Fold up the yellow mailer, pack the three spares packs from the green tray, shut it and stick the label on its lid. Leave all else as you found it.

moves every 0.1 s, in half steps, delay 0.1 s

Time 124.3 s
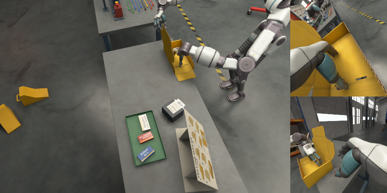C554 R514801659529563428421472445056t521520653i530596654m506596655e617765760 L542833582487599496539501408119t523513651i529370653m506370654e657788514

R445518465473536463500e499546468
R445518457473538463500e501550464
R447522455473538465500e503554462
R445518455473538465500e501546464
R455516461477532470500e499532472
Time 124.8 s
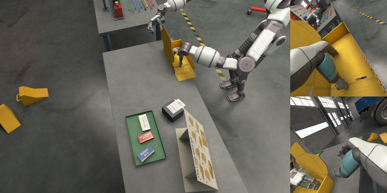C554 R501803651519538410404488474056t521520653i530596654m506596655e617774753 L542833582487599496539501408119t523513651i529370653m506370654e657788514

R472510477486520482500
hold
Lm500503501
hold
hold
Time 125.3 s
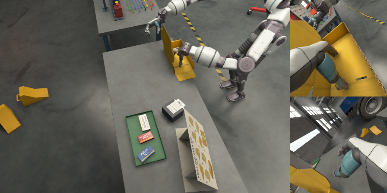C554 R495804646510526404401500490056t521520653i530596654m506596655e616778749 L542833582488599496539501408119t523513651i529370653m506370654e657788513

hold
R496506496 Lm500503502
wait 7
Lm501502501
hold
hold
hold
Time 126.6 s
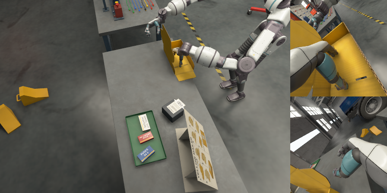C554 R495804645510526404401500490056t521520653i530596654m506596655e616778749 L542833582487599496539501408119t523512651i529370653m506370655e657788513

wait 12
Lm500502500
hold
hold
Li501500500
hold
Lm501502502
hold
Li500501500
hold
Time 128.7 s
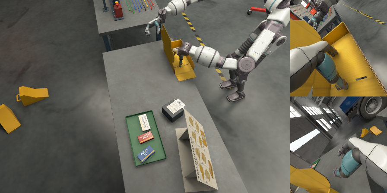C554 R495804645510526404401500490056t521520653i530596654m506596655e616778749 L542833582488599496539501408119t523512651i530370653m506370654e657788514

hold
Li500499500
hold
hold
Lm500502502
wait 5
R507508462
R519512432
R535512439
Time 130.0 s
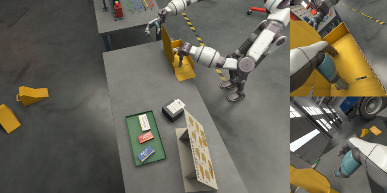C554 R495804644510526404401500490056t521520653i530596654m506596655e616778749 L542833582487599496539502408119t523512651i530370653m506370655e657788513

R544508477
R552506499e527494543
R554508497500500500500e527492541 Lm500502500
R550506483
R545500471t501498500
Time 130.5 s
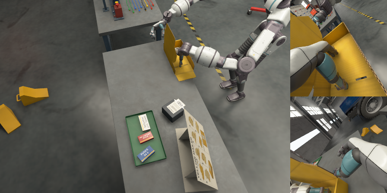C554 R507806636509526404400500490054t521522653i530596654m506596655e621778754 L542833582487599496539502408119t523513651i530370653m506370655e657788513

R533488461t501497500 Lm501501501
R523476454t501495501
R515468448t502493501
R509472448t504493501 Li500501500
R505484464
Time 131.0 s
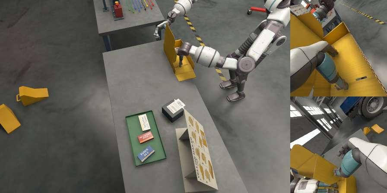C554 R516802628509526404400500490054t519522653i530596654m506596655e620774757 L542833582488599496539501408119t523513651i530370653m506370654e657788514

R498496484 Lm501501502
Rt502499500
Rt502500500
Rt502501500
Rt501502500
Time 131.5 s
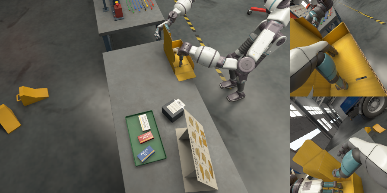C554 R517799623510526404401500490059t522517653i530596654m506596655e617771756 L542833582487599496539501408119t523512651i530371653m506370655e657788513

Lm500501501
Rt501503500
hold
Rt501503500
hold
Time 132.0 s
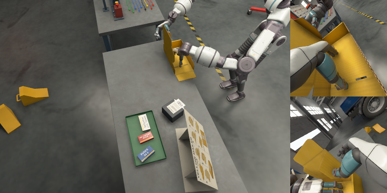C554 R517799623510526404401500490057t522519653i530596654m506596655e617771756 L542833582487599496539501408119t523512651i530371653m506370655e657788513

Rt500502500
Rt500502500
hold
hold
hold
Rt499501500
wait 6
Lm501501500
R496504496t500504500i500497501m500496500
R496504492t500505500i500496500m500495500
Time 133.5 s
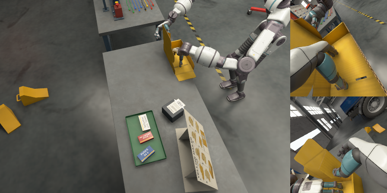C554 R517799623510526404401500490055t522520653i530596654m506596655e617771756 L542833582488599496539501408119t523512651i530371653m506370654e657788513

R496504488500498500500i500495500m500495500
R498504486t500505500i500494500m500495500
R498506486m500495500
R496504486500498500500t500499500i500495500m500495500 Lm501502501
R496504484i500494500m500495500 Lm501502502
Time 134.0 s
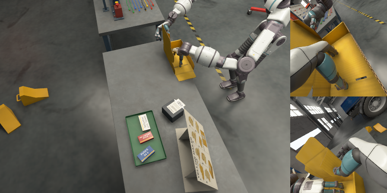C554 R517799621511526404401500489042t522526653i530589655m506588655e617772755 L542833582488599496539501408119t523512651i530371653m506369654e657788514

R498504484t500497500i500494500m500495500 Li500501500
R498504486500500500500i500494500m500495500
R498504488500498500500i500494500m500494500 Li500500501
R496506488i500494500m500494500 Li500499500
R496504488500498500500i500494500m500494500
